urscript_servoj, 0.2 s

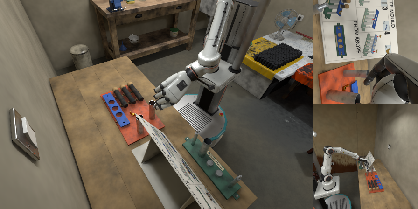R joints -27 10 113 -81 47 32, 649 108 170, 19 -62 -76, 95 30 -1, 32, tips 21 29 177, 21 104 178, 9 61 105, -14 57 94, -30 55 85. Torso joints 466. Base. Camera 1067 513 782, -47 -48 -74, -74 68 3
servoj([-0.4651, 0.1799, 1.9673, -1.4077, 0.8183, 0.5508])
rq_move(196)
set_thumb([0.021, 0.029, 0.177])
set_index([0.021, 0.104, 0.178])
set_middle([0.009, 0.061, 0.105])
set_ring([-0.014, 0.057, 0.094])
set_little([-0.030, 0.055, 0.085])
set_torso([0.466])
set_base([0.000, 0.000, 0.0000])

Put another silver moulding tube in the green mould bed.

servoj([-0.4327, 0.2022, 1.9910, -1.4547, 0.7701, 0.6187])
set_thumb([0.021, 0.030, 0.177])
set_index([0.021, 0.103, 0.178])
set_middle([0.009, 0.062, 0.105])
set_ring([-0.014, 0.058, 0.093])
set_little([-0.030, 0.055, 0.084])
set_base([0.000, 0.000, 0.0002])
